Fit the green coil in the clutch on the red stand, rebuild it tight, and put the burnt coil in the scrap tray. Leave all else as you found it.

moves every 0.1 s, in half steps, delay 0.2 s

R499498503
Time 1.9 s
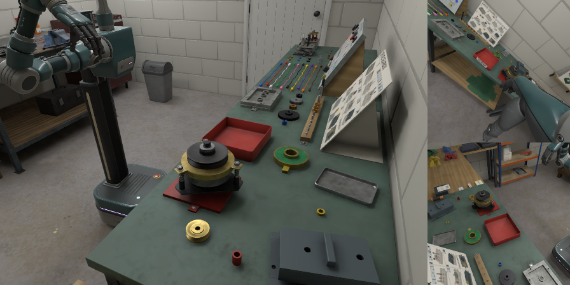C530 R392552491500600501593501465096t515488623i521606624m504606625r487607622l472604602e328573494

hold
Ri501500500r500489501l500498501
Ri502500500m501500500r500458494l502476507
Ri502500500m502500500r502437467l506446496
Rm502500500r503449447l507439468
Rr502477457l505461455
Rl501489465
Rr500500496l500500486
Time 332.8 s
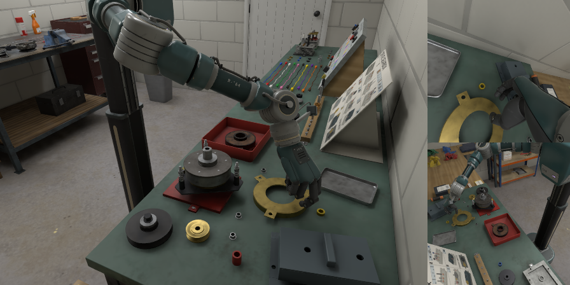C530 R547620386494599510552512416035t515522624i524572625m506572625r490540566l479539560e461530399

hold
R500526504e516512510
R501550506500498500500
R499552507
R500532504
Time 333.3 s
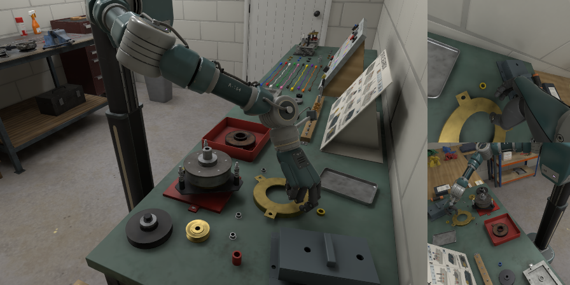C530 R547624386494599510552512415035t515522624i524572625m506572625r490540566l479539560e462532400

R497514504
hold
hold
Rt500504500i500497500m500497500
Rt500506500i500495500m500495500
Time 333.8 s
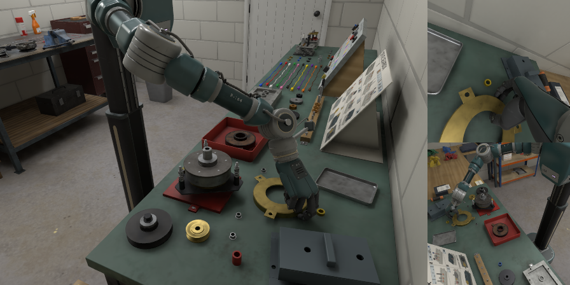C530 R547630386494599510553511416035t515522624i524572625m506572625r490540566l479539560e464536402

Rt500501500i500495500m500495500
Ri500495500m500495500
Rt500501500i500499500m500499500
Rt501515497i499495499m500495498r500500499l500500499
Rt502527492i498490497m500490496r500500497l500500497
Rt503534487i498485495m499485493l501500497
R499500503t503532488i498484495r500500497
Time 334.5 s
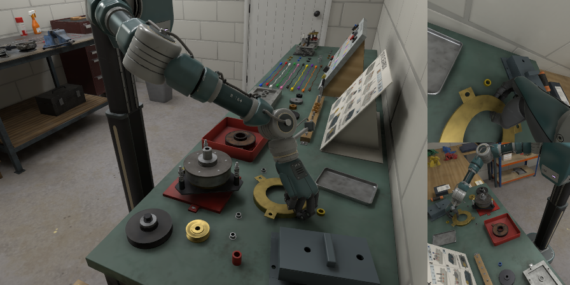C530 R547630386494599510553511416027t515525625i524567625m506567625r490540566l479539559e464536402

R499496503t503532488i498484495m499484493r500500497l501501497
R499490503
R499482503501500502500m500485494r500500497
R499472503503500501500r500500497l500500498
R499462503503500501500
R499454503503500501500
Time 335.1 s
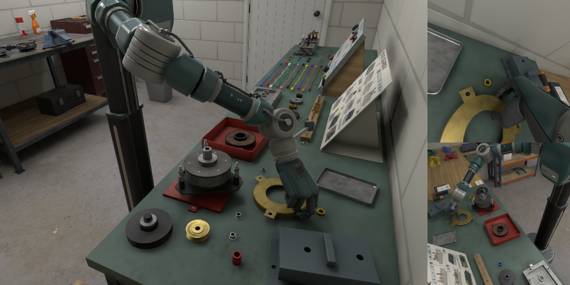C530 R547629386494599510553512416025t515526624i523567625m506566625r490540561l479540554e464535402

R499450503504500503500t503533487r500501498l500501498
R499458503
R499472503
Rr499501499l500501499
hold
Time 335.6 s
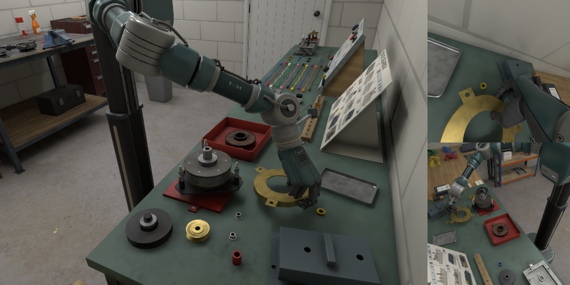C530 R547620386493599512552514416025t515526625i523566625m506567625r490540557l479541552e462531400

hold
R495476507503494501500t502533487r500502499e496482495
R488450512503482501500
R477418518503464501500
R464406527503448501500
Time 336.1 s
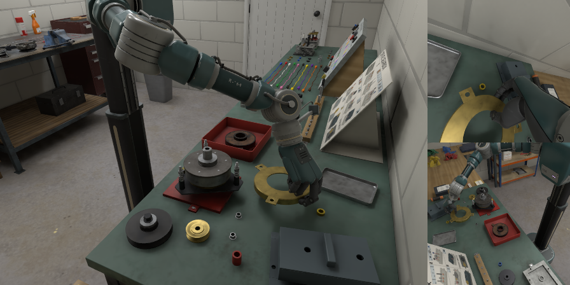C530 R547618387492599512553514417025t515526625i523566625m506566625r490542556l478542551e461529399

R450408538503432501500
R440422550503420501500e415462468
R427446560504414503500
R406472568503412505500t499527489i498478493m499480492
R385500574502412508500t500516493i498477494m500480493
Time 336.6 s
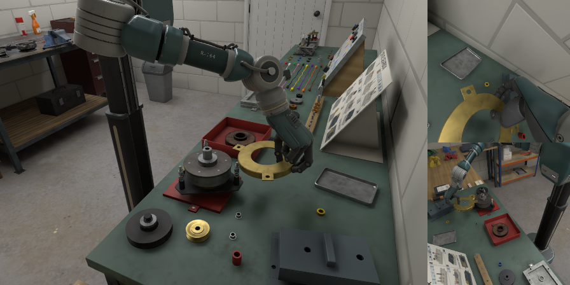C530 R539597393488599508586514450026t518529624i524571626m506569626r490543556l478542551e444518391

R389500574501414502500t500501501i499489497m500493498
R401504575502414504500t501504500i498491498m500495499
R422506567502426504500t498482508i500504502m501505504r500497510l501497509
R457504539502456504500t498486508i501500502m501502504
Rt498488507m501501503
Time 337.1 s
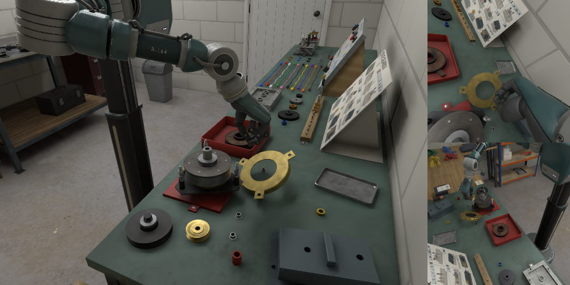C530 R514593409484599497596516521000t517552616i523557624m506554621r490543556l478542551e422518388

R497502504t499499502i500497500m500497501
Rt500504501i500494500m500495500
R497498504500500500500t500504500m500495500
Rt500503500i500495500
R499498503t501510497i499496498m499496498
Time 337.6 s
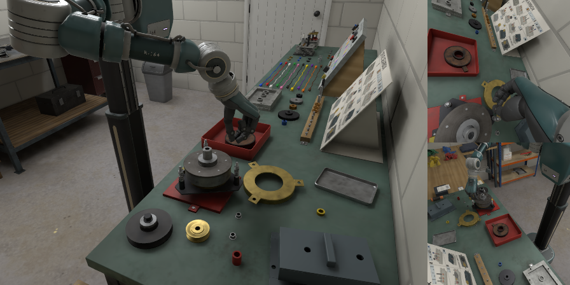C530 R509594414483598495590518539000t515540624i524556625m506554625r490540566l479539559e420518388

Rt502522491i497491496m499490494r500501498l500501498
Rr500500497l501500497
R504500505500498500500t501515494i499494498m499493497r500500498l501500498
R525498510500492500500t501504497i500501499m499501499l501500500
R554498518501482502500t500487500i502514501m500513501r500500502l500500502
